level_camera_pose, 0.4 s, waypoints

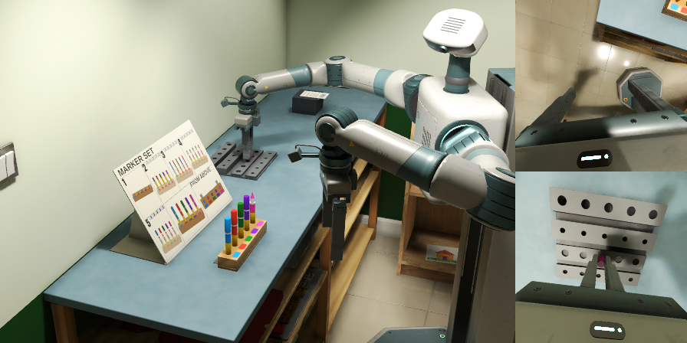R -40 996 2246, 0 100 0, 36 0 93, 16. L 159 754 1255, 0 100 0, -4 0 100, 128. Base. Camera 1836, 0 43 90, 100 0 0
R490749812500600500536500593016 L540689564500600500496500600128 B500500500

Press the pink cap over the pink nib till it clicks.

R491735791500600500536500593000 L540688564500600500496500600128
